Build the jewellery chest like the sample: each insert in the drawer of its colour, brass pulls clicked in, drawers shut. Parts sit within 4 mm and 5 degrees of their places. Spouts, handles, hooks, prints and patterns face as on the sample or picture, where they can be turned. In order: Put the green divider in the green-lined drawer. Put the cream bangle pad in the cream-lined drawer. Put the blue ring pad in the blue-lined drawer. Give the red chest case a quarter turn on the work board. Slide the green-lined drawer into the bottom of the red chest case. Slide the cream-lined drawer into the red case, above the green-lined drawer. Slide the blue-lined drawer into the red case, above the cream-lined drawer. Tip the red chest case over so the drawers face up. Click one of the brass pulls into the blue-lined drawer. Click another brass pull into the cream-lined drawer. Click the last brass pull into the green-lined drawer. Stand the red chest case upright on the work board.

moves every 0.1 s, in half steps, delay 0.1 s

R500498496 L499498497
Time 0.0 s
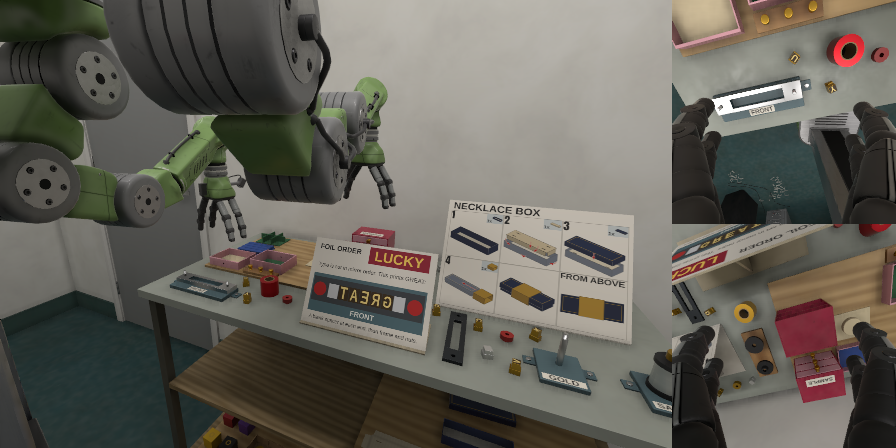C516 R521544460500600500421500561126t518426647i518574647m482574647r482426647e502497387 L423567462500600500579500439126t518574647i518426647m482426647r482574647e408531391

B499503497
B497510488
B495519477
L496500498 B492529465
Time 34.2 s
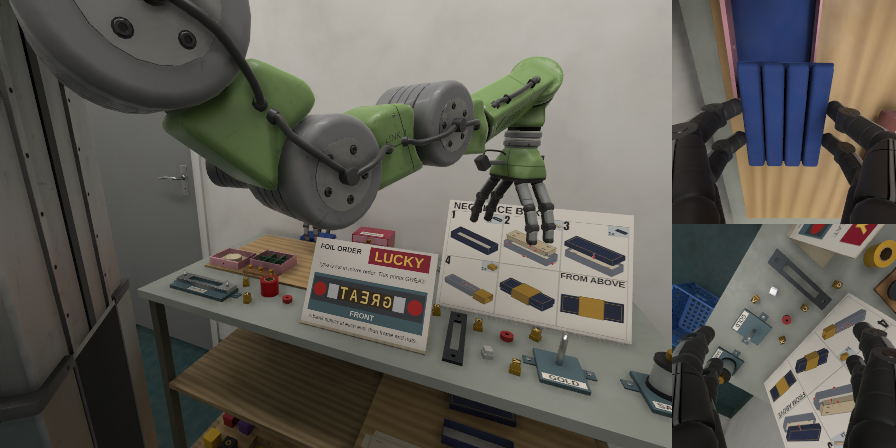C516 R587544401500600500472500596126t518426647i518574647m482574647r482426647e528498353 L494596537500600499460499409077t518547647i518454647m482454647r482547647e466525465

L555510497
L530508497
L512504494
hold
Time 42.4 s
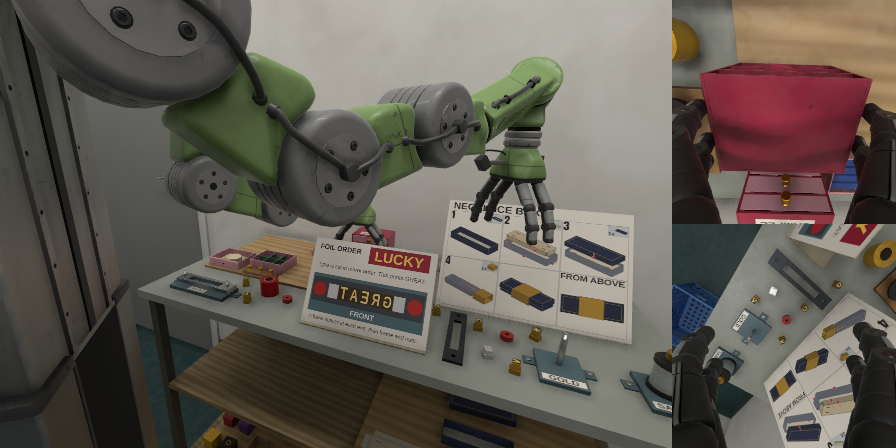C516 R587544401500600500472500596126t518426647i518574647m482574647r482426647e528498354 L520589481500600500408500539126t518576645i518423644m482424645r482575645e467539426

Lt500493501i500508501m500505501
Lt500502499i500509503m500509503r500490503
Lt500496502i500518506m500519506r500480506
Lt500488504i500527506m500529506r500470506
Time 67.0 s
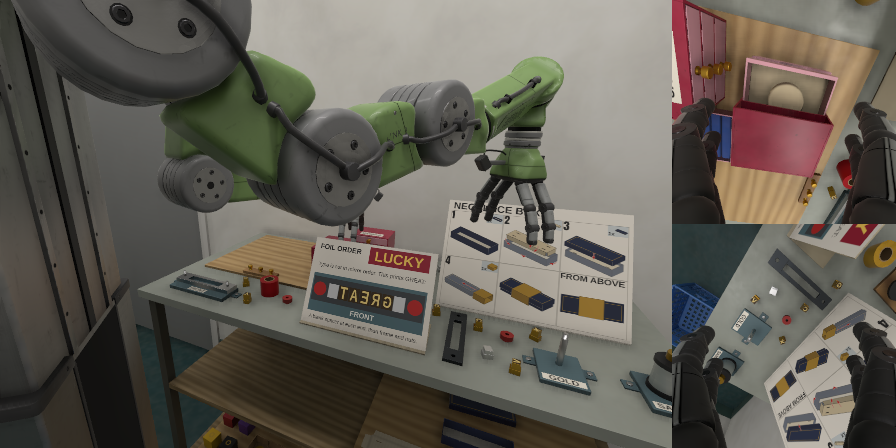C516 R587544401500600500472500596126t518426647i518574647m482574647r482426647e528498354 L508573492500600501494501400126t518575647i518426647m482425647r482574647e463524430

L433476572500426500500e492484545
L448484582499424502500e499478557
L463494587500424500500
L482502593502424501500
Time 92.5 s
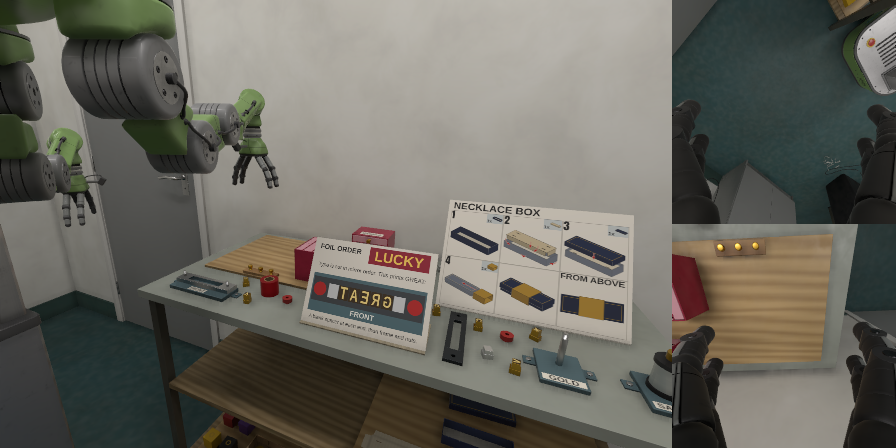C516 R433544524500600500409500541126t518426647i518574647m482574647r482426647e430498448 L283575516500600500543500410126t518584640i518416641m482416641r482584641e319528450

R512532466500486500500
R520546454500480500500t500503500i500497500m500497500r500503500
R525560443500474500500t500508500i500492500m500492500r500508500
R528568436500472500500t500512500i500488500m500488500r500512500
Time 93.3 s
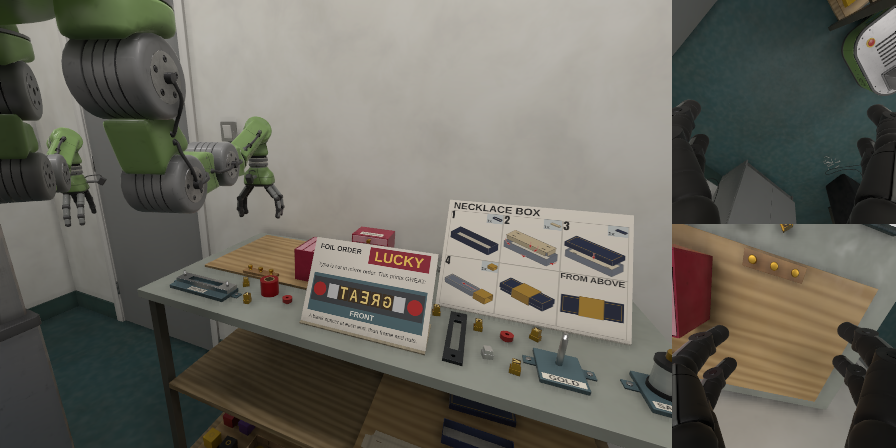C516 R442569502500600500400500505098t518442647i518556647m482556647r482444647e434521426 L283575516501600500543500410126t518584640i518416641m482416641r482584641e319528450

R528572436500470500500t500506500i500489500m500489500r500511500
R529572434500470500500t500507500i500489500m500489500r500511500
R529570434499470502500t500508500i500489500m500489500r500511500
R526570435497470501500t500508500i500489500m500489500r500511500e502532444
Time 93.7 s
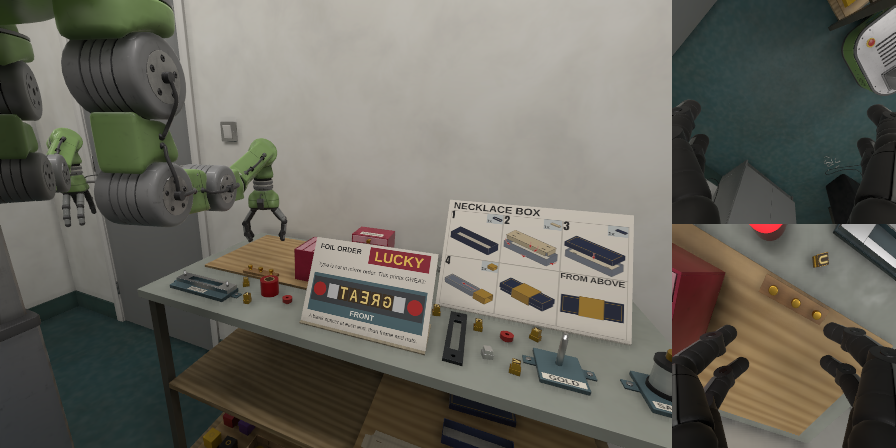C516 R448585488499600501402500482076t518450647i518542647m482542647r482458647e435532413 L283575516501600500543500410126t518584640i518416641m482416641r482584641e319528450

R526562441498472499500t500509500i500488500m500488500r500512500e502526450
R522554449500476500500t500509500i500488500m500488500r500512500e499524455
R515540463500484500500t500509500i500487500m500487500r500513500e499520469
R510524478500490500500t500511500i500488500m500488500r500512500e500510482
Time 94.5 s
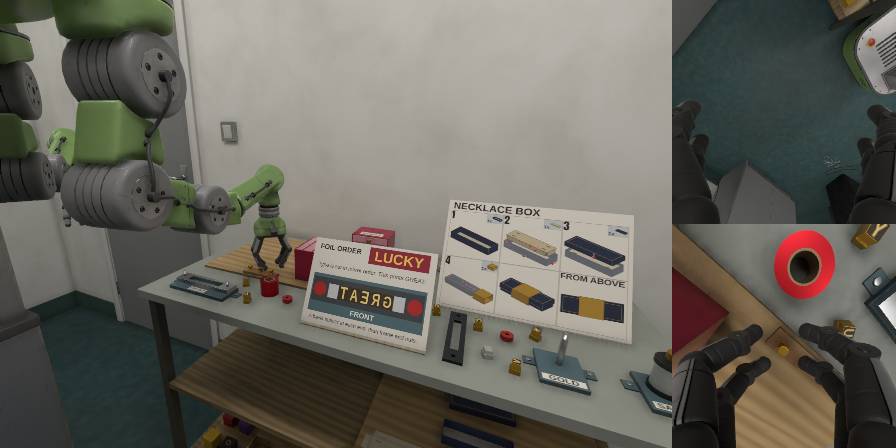C516 R453598477499600500407499464030t518475646i518521646m482521646r482479646e435537402 L283575516500600500543500410126t518584640i518416641m482416641r482584641e319528450

Rt500502500i500499500m500499500r500501500
Rt500503501
R502498496t500502501
Rt500505499i500493498m500493498r500507498
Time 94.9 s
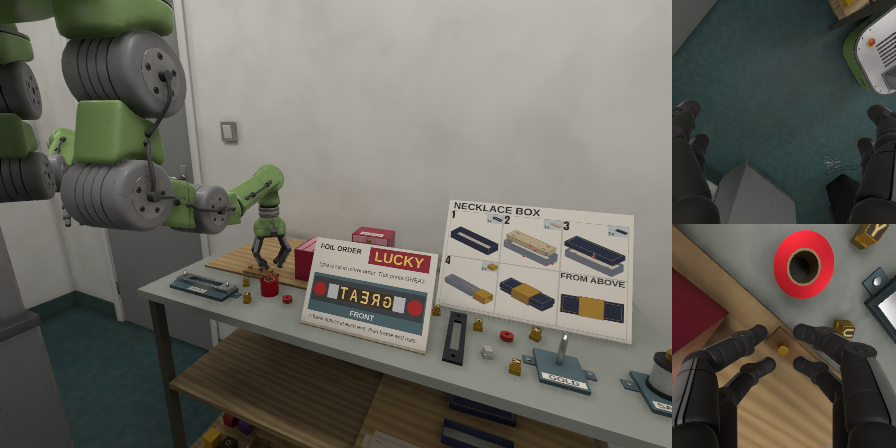C516 R453598477499600500407499464025t518478646i518519646m482519646r482482646e435537402 L283575516500600500543500410126t518584640i518416641m482416641r482584641e319528450

Rt500515495i500478491m500478491r500522491
Rt500500501i500502501m500502501r500498501
Rt500496502
Rm500513504r500487504
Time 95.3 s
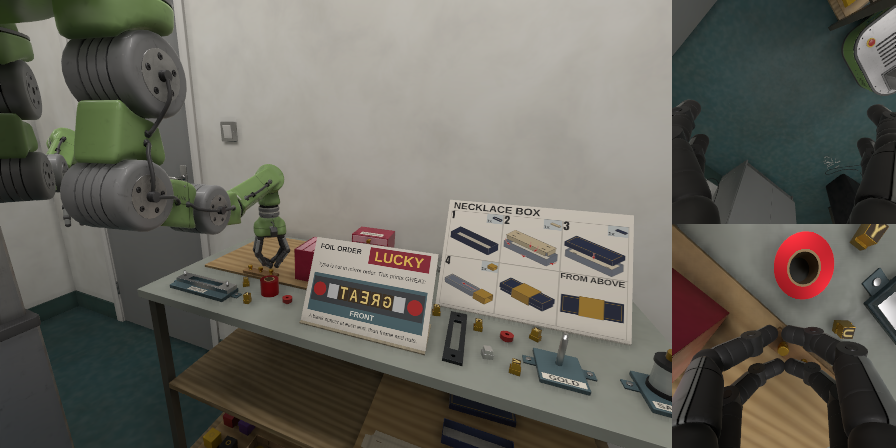C516 R453598477499600500407499464015t518482646i518513645m482514645r482486645e435537402 L283575516500600500543500410126t518584640i518416641m482416641r482584641e319528450

R502502496
R502508496
R499516497
R498526499i500501500
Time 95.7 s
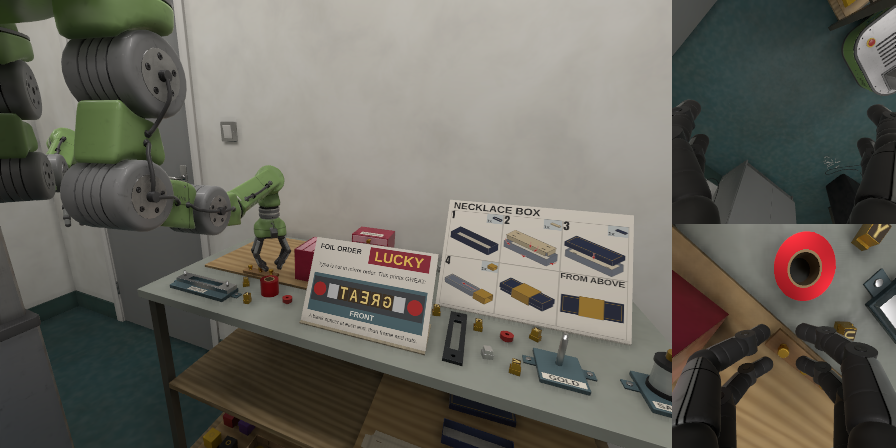C516 R453600477499600500407499464024t518480647i518519647m482520647r482480647e435538402 L283575516500600500543500410126t518584640i518416641m482416641r482584641e319528450

R501530498
R501524498501500498500
R501514498t500505500i500494500m500495500r500505500
R501506498
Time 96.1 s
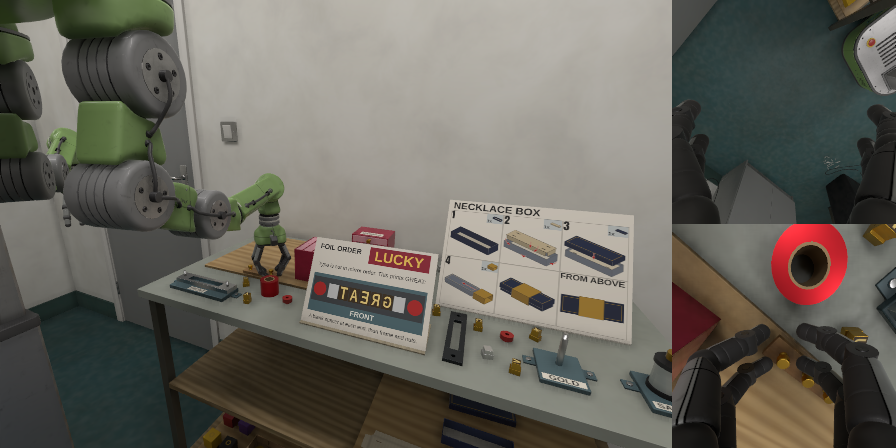C516 R453605477500600500407500464022t518481647i518519647m482519647r482481647e435540402 L283575516500600500543500410126t518584640i518416641m482416641r482584641e319528450

R503500499t500505500m500495500r500505500
Rt500505500i500494500m500495500r500505500
Rt500505500i500494500m500495500r500505500
Rt500505500i500494500m500495500r500505500
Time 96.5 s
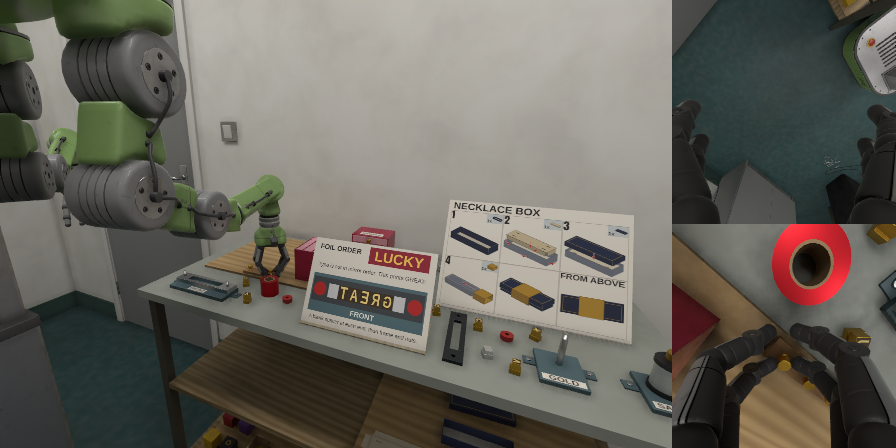C516 R453605477500600500407500464006t518489647i518511647m482514647r482486647e435540402 L283575516500600500543500410126t518584640i518416641m482416641r482584641e319528450

Rt500505500i500494500m500500499r500500499
Rt500505500i500494500m500500499r500500499
Rt500505500
Rt500503498i500494497m500491498r500509498
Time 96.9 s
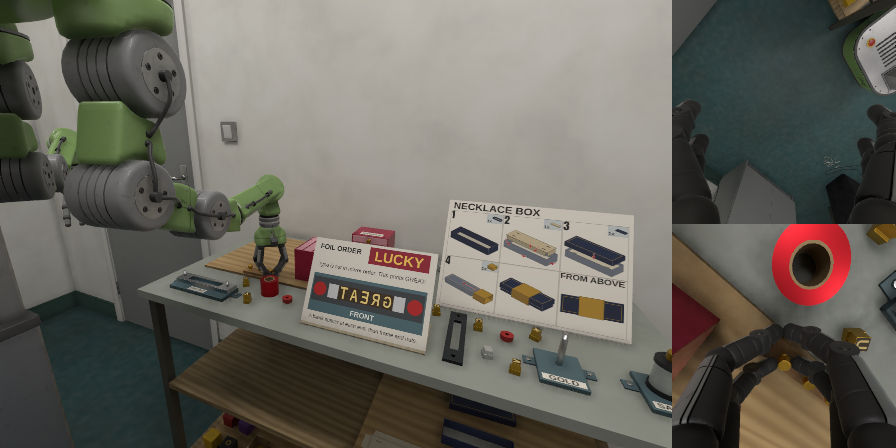C516 R453605477500600500407500464000t518493647i518506648m482515647r482485647e435540402 L283575516500600500543500410126t518584640i518416641m482416641r482584641e319528450

R501496498t500502498i500495497m500492498r500508498
R501492498
R503480499
R504466502
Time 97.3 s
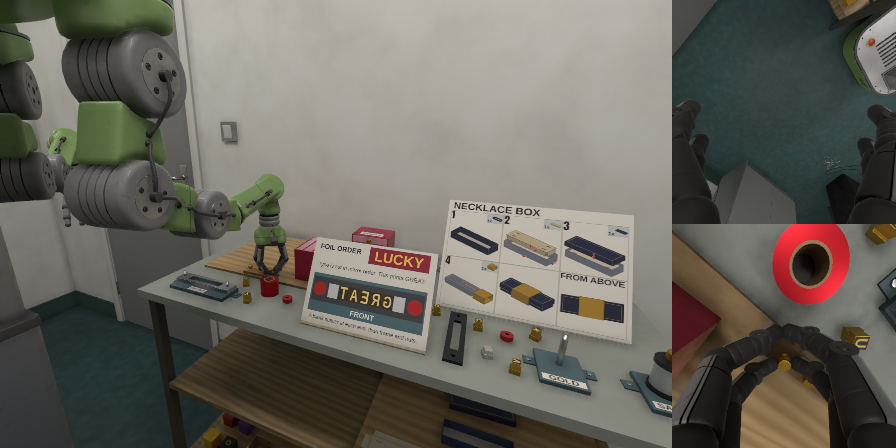C516 R454602477500600500407500464000t518492646i518505647m482513647r482487647e435539402 L283575516500600500543500410126t518584640i518416641m482416641r482584641e319528450

R509444509
R519426520
R533418533
R550420539
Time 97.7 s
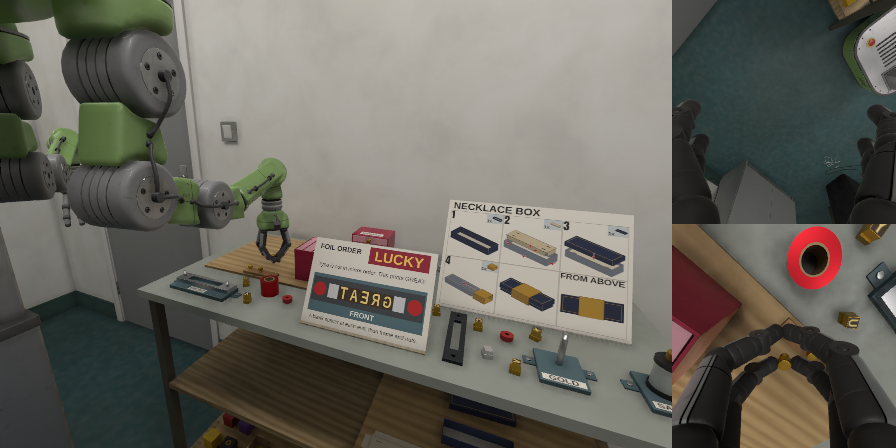C516 R457589482500600500407500464000t518492646i518505647m482513647r482487647e437533407 L283575516501600500543500410126t518584640i518416641m482416641r482584641e319528450

R573434537
R587452526
R589470509
R578482495
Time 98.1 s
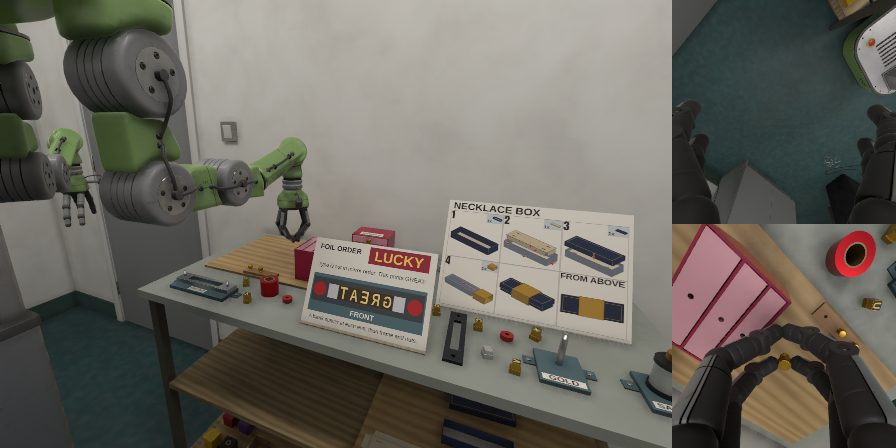C516 R476578488500600499407499464000t518492646i518505647m482513647r482487647e446525417 L283575516500600500543500410126t518584640i518416641m482416641r482584641e319528450

R557492487
R535496488
hold
R504500497
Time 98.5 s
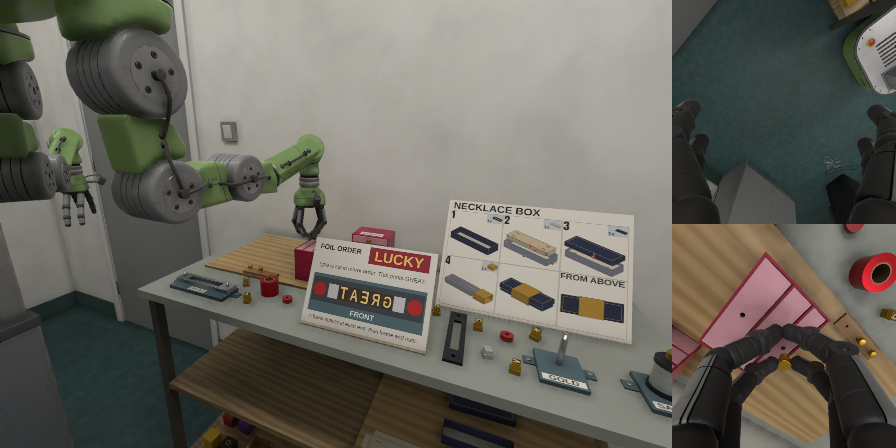C516 R483577486500600500407500464000t518492646i518505647m482513647r482487647e449524417 L283575516500600500543500410126t518584640i518416641m482416641r482584641e319528450

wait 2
Rt500502499i500497498
hold
R502504496
R502510496e500498500 Le499502502
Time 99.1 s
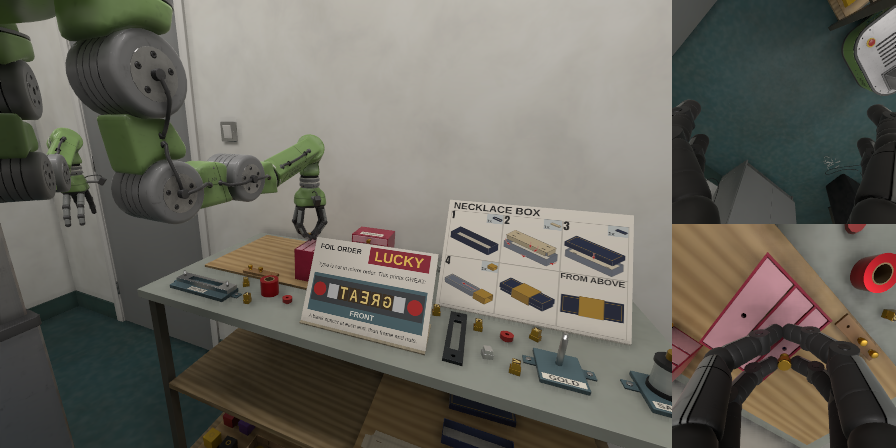C516 R483578486500600500407500464000t518493646i518506646m482513647r482487647e449524417 L283575516500600500543500410126t518584640i518416641m482416641r482584641e319528450

R502514496
R499514497
R500514496i500496498
R501510498
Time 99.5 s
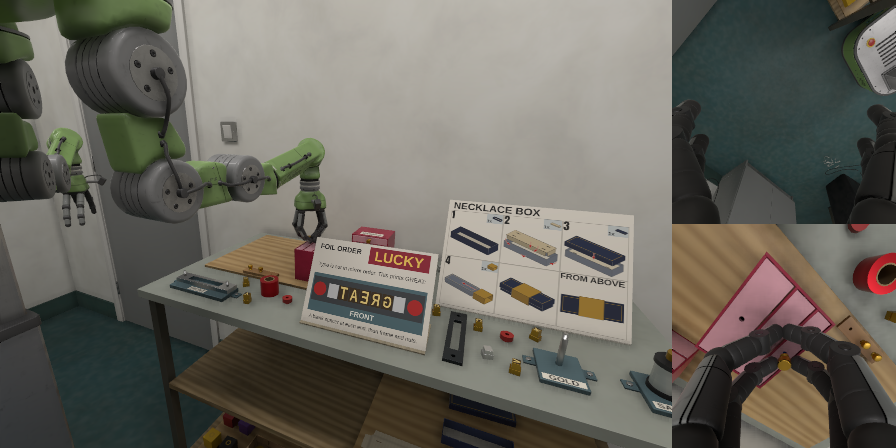C516 R483581486500600500407500464000t518493646i518506646m482513647r482487647e449525417 L283575516500600500543500410126t518584640i518416641m482416641r482584641e319528450

hold
hold
hold
R502500496
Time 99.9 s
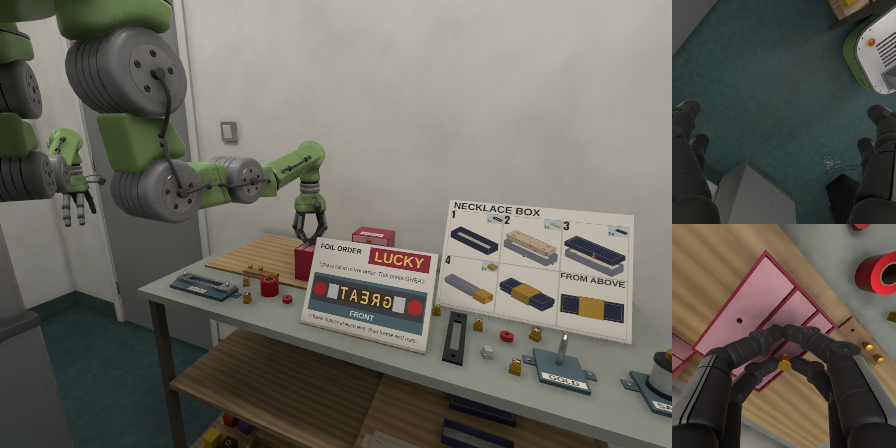C516 R483582486500600500407500464000t518493646i518506646m482513647r482487647e449525417 L283575516500600500543500410126t518584640i518416641m482416641r482584641e319528450

R502502496t500500499i500499499m500495498r500505498
R502500496t500494500i500507500m500501499r500499499
Rt500488501i500514501m500507500r500493500
Rt500489501i500514501m500507500r500493500
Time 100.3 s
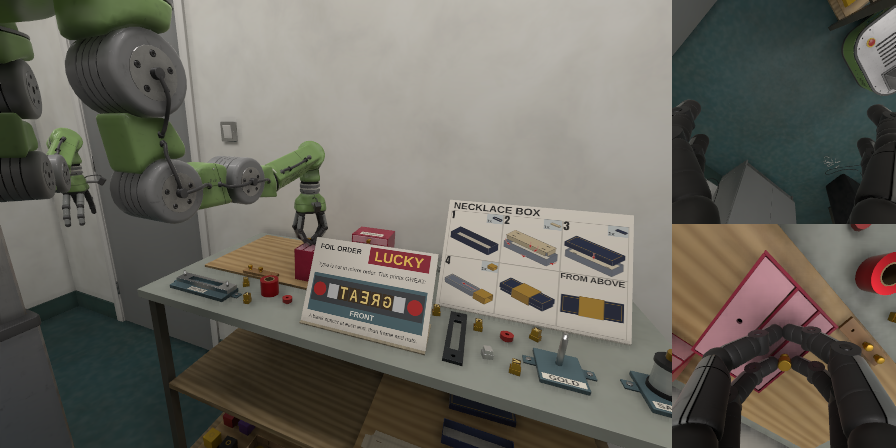C516 R483582486500600500407500464008t518487646i518511646m482515647r482485646e449525417 L283575516500600500543500410126t518584640i518416641m482416641r482584641e319528450

R501496498m500506500r500494500
R499486497t500497500
R499476497t500504500i500496500m500496500r500504500
R499474497t500505500
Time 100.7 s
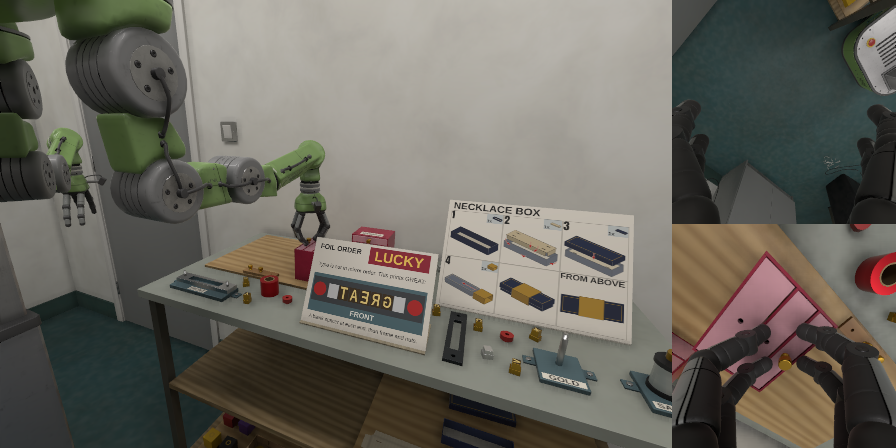C516 R483580486500600500407500464023t518481647i518520647m482520647r482480647e449524417 L283575516500600500543500410126t518584640i518416641m482416641r482584641e319528450

R501478498t500505500i500495500m500495500r500505500
R501488498t500505500i500495500m500495500r500505500
Rt500505500i500495500m500495500r500505500
R501502498t500505500i500495500m500495500r500505500
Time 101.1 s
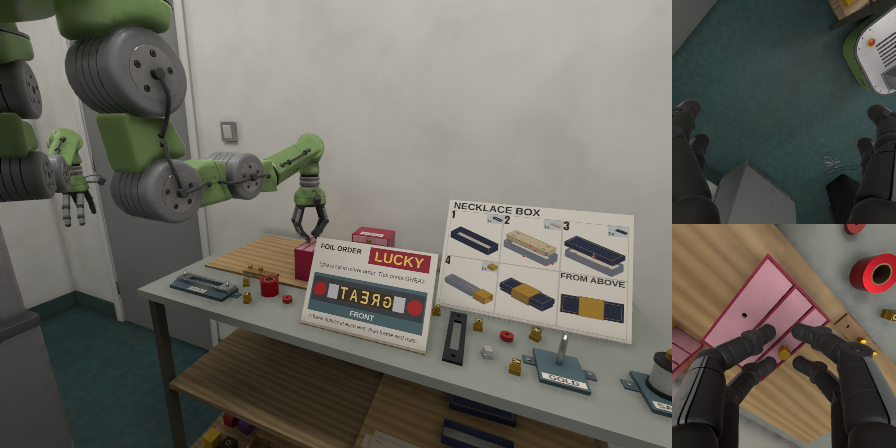C516 R483577486500600500407500464011t518487647i518514647m482515647r482485647e449523417 L283575516500600500543500410126t518584640i518416641m482416641r482584641e319528450

R499508497t500505500i500495500m500495500r500505500
R499512497t500505500i500495500m500495500r500505500
R500514496t500505500i500494500m500495500r500505500
R502514496m500494500r500506500
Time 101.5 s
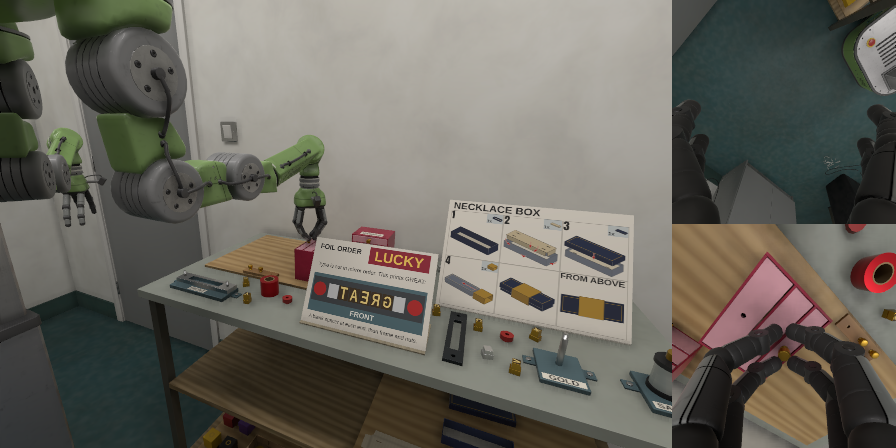C516 R482579486500600500407500464000t518493647i518508647m482509647r482491647e449524417 L283575516500600500543500410126t518584640i518416641m482416641r482584641e319528450

R502514496t500504498i500494497m500494497r500506497
R502514496r500506497
Rt500503498m500494497
hold
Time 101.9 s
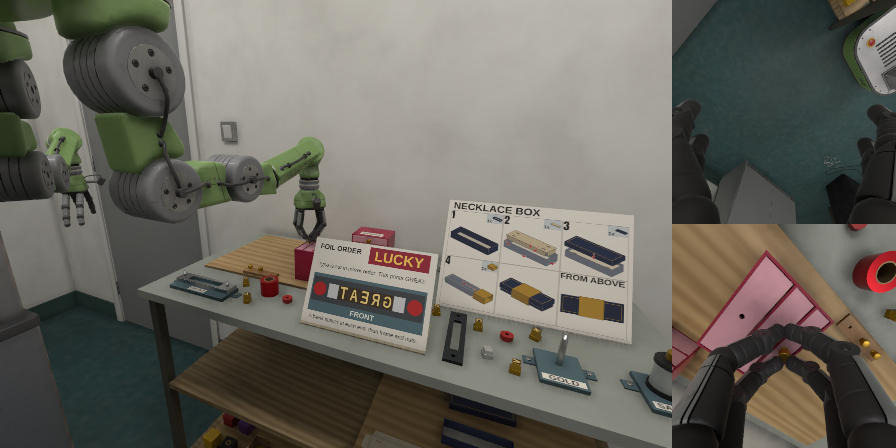C516 R482579486500600501407501464000t518494647i518507646m482509646r482491647e449524417 L283575516501600500543500410126t518584640i518416641m482416641r482584641e319528450

hold
R500510496i500496498m500494498r500505498
R500506496t500499499i500500499m500498499r500501499
R500502496t500491500i500507500m500505500r500494500
R500494496t500487500i500512500m500510500r500489500
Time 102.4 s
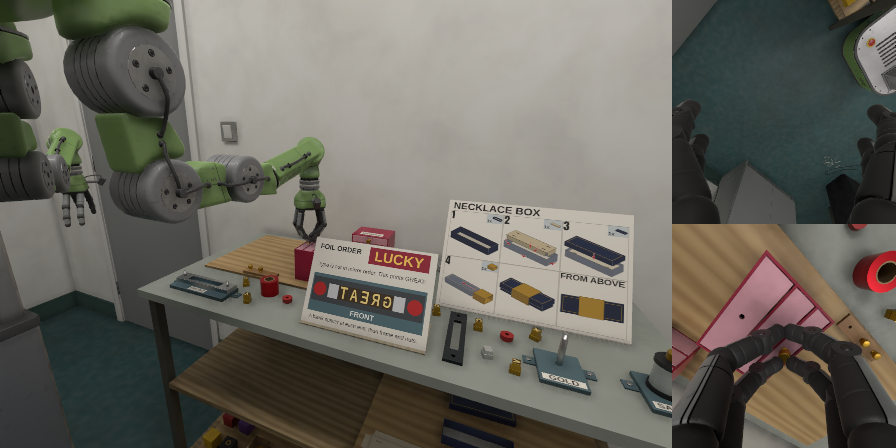C516 R482579486500600500407500464000t518492646i518508646m482509646r482491646e449524417 L283575516500600500543500410126t518584640i518416641m482416641r482584641e319528450

R497486496t500488501i500512501m500512501r500488501
R491478496m500508500
R470484493r500497500
R448496489m500501500
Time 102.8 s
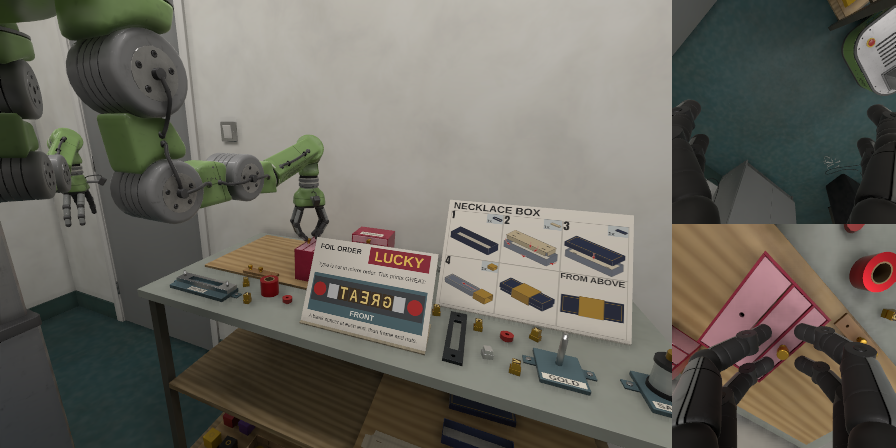C516 R481577486500600500407500464023t518480647i518519647m482520646r482480647e448523416 L283575516500600500543500410126t518584640i518416641m482416641r482584641e319528450

R420518487
R403534485
R397550484
R401560484
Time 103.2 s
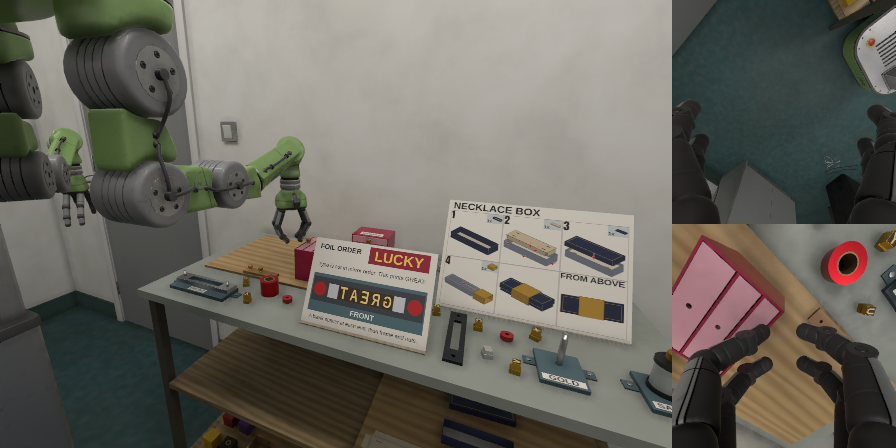C516 R463581484501600500407501464024t518480647i518520647m482520647r482480646e439530410 L283575516500600500543500410126t518584640i518416641m482416641r482584641e319528450

R416566485
R435564487e477530478
R458550491e486520487
R476532495e492512494
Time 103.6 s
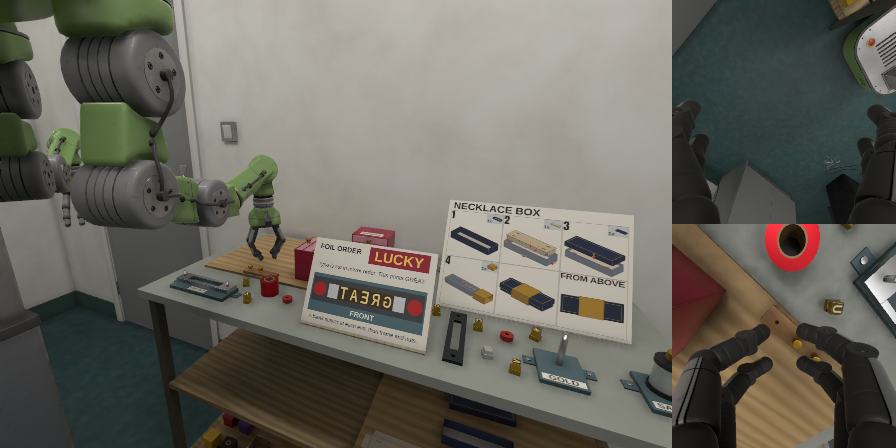C516 R445596481501600500407501464024t518480647i518520647m482520647r482480646e433536405 L283575516500600500543500410126t518584640i518416641m482416641r482584641e319528450

R491514496
hold
hold
hold
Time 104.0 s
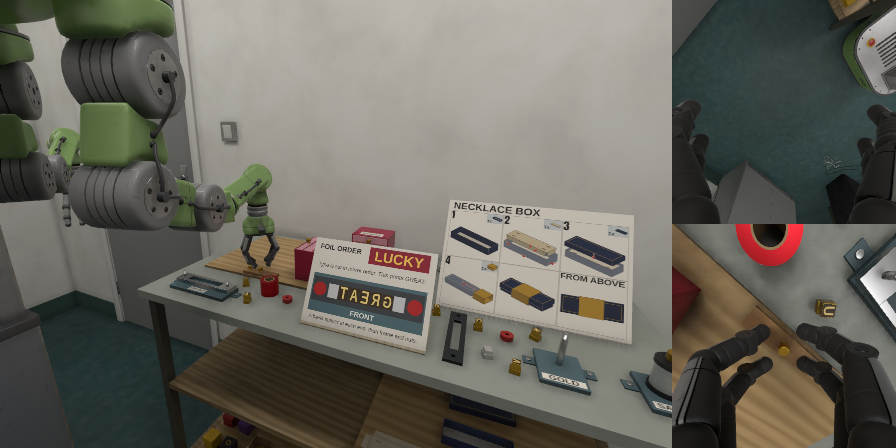C516 R444598481500600500407500464024t518480647i518520647m482520647r482480646e433537405 L283575516500600500543500410126t518584640i518416641m482416641r482584641e319528450

R501504498
R501512498
R501524498
R501530498502498501500
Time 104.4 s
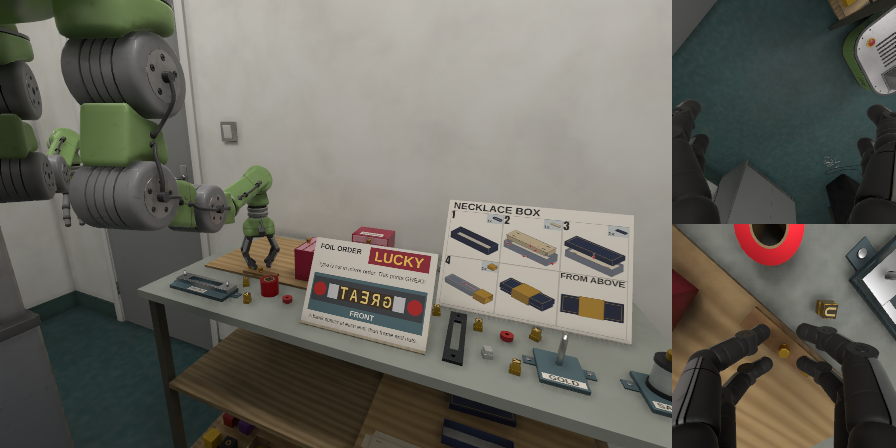C516 R444601481500600500407500464024t518480647i518520647m482520647r482480646e433538405 L283575516500600500543500410126t518584640i518416641m482416641r482584641e319528450

R499526497
R500516496t500504500i500497500m500497500r500502500
R502508496t500506500i500494500m500495500r500505500
R504502497t500506500m500495500
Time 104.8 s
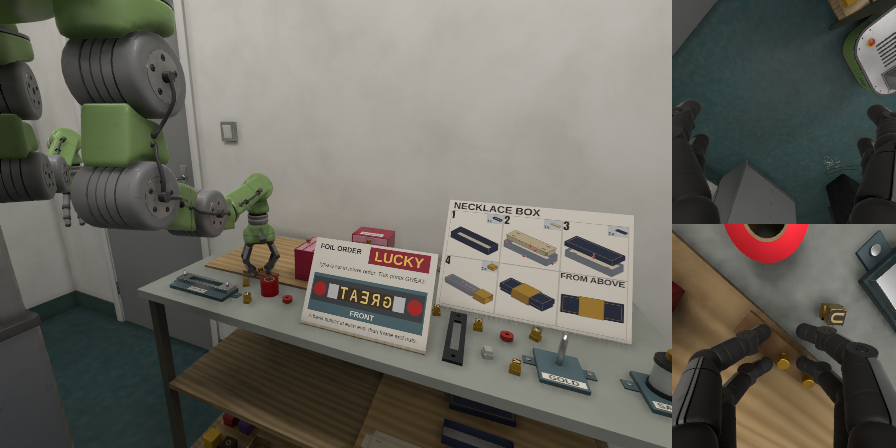C516 R444605481500600500407500463016t518484647i518516647m482517647r482483647e433540404 L283575516500600500543500410126t518584640i518416641m482416641r482584641e319528450

Rt500506500i500494500m500495500r500505500
Rt500506500i500494500m500495500r500505500
Rt500506500i500494500m500495500r500505500
Rt500506500i500494500m500499500r500501500
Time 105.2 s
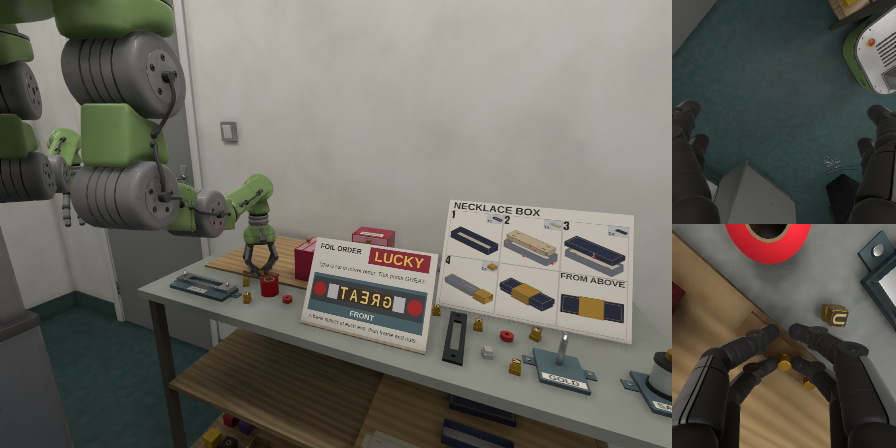C516 R444605481500600501407500463004t518491647i518511647m482514647r482486647e433540404 L283575516500600500543500410126t518584640i518416641m482416641r482584641e319528450

Rt500505500i500494500r500500499
R501500498t500503498i500496498m500495498r500505498
Rt500507496i500490495m500487495r500513495
R501498498t500504497i500493496m500490496r500510497
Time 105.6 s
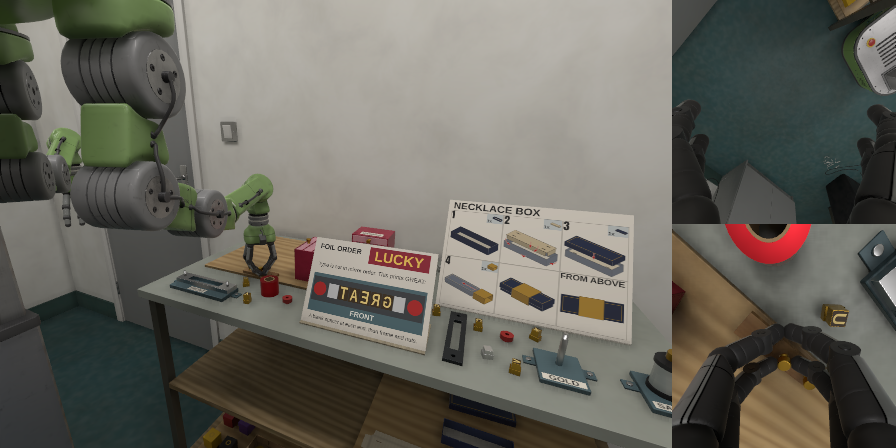C516 R444605481500600500407500463000t518494646i518506646m482513647r482487646e433540404 L283575516500600500543500410126t518584640i518416641m482416641r482584641e319528450

R501494498t500502499i500497498m500493498r500506498
R504484497
R507472494m500494498
R519454487
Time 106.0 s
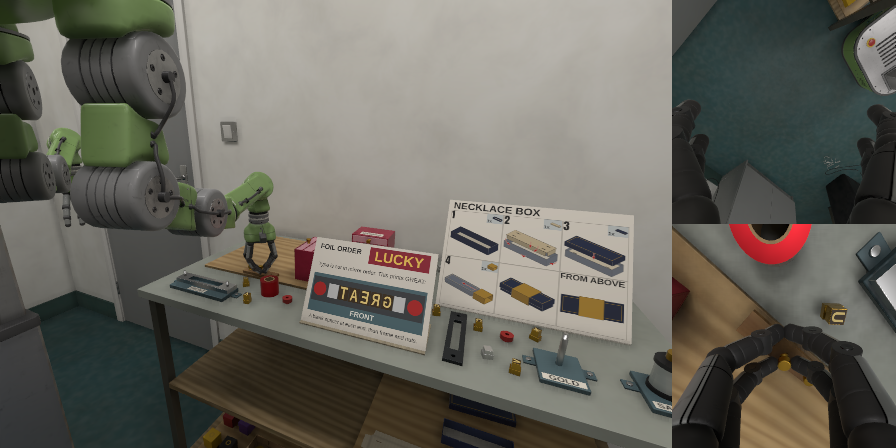C516 R445601481500600501407500463000t518494646i518507646m482513647r482487647e433539404 L283575516500600500543500410126t518584640i518416641m482416641r482584641e319528450

R535436481
R557426478
R574422475
R587424479
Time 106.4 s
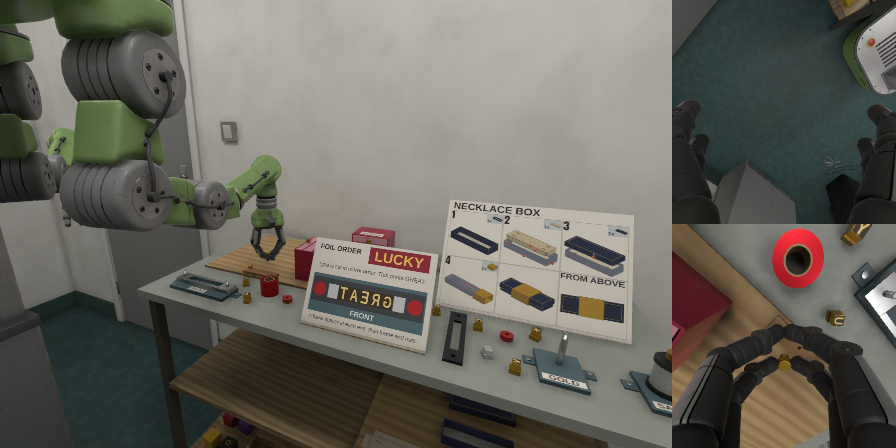C516 R456587477500600501407500463000t518494646i518507646m482513647r482487647e436533402 L283575516501600500543500410126t518584640i518416641m482416641r482584641e319528450

R596430490
R601442506
R602458519
R591480528
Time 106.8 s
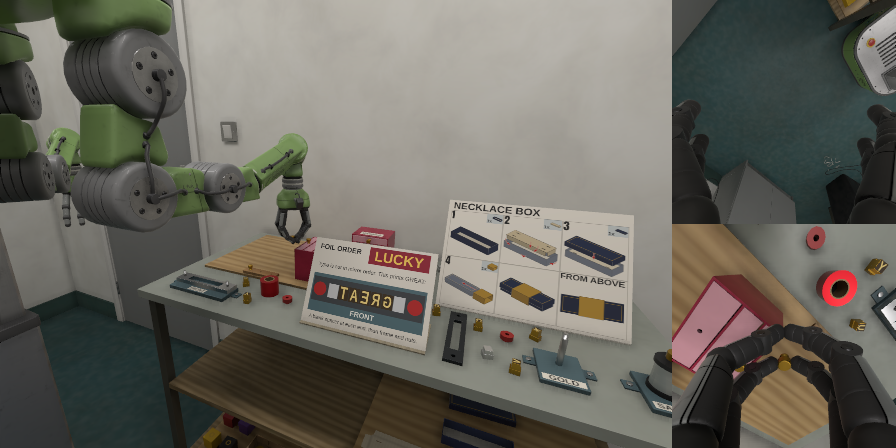C516 R479574479499600500407499463000t518494646i518507646m482513647r482487647e445525409 L283575516501600500543500410126t518584640i518416641m482416641r482584641e319528450

R577500530
R551512522
R529516514
R512512503
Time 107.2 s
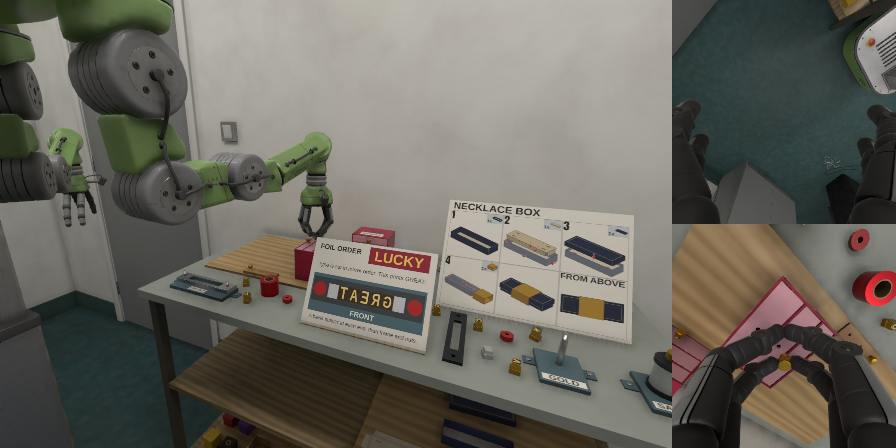C516 R489577483499600500407499463000t518494646i518507646m482513647r482487647e452523416 L283575516500600500543500410126t518584640i518416641m482416641r482584641e319528450

hold
R499500497
R500500500
hold
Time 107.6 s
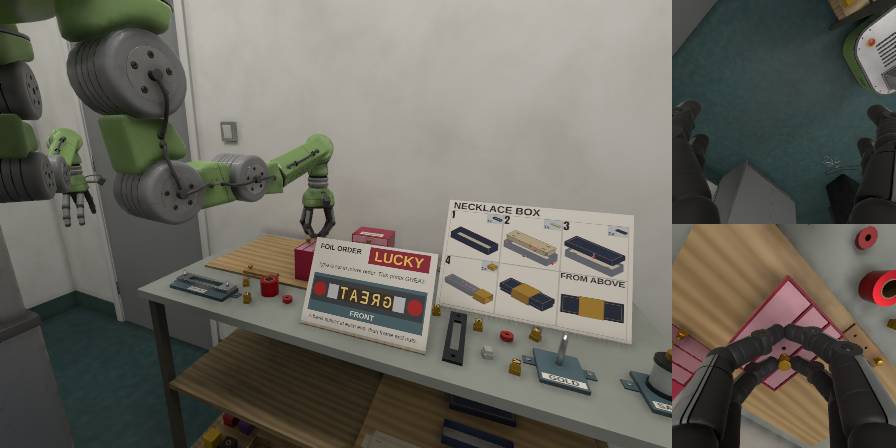C516 R489577483500600500407500463000t518494646i518507646m482513647r482487647e452524416 L283575516501600500543500410126t518584640i518416641m482416641r482584641e319528450

R501500498
R502502496
R502508496
R502512496
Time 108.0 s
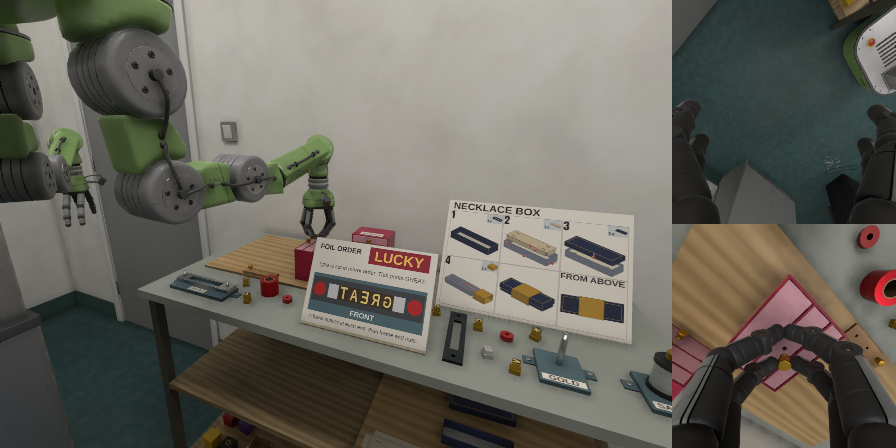C516 R489578484500600500407500463000t518494646i518507646m482513647r482487647e452524416 L283575516500600500543500410126t518584640i518416641m482416641r482584641e319528450

R502516496
R502516496
R502512496
R499506497
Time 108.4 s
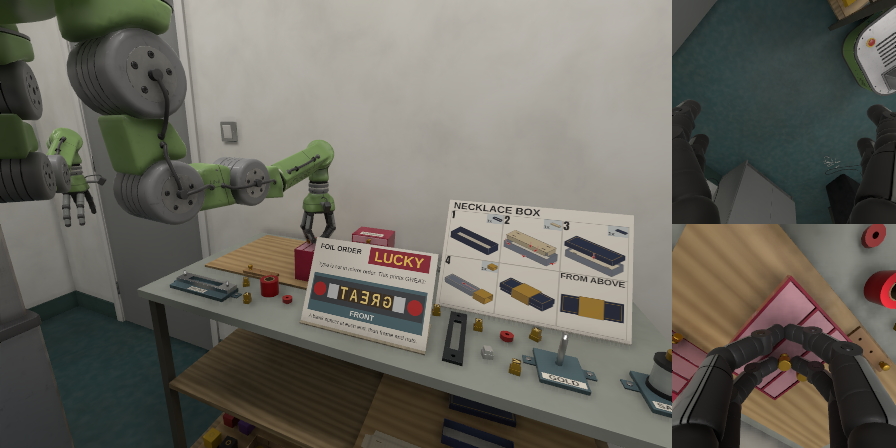C516 R489581483500600501407500463000t518494646i518507646m482513647r482487647e452526416 L283575516500600500543500410126t518584640i518416641m482416641r482584641e319528450

R500504496
hold
hold
Rr500506498
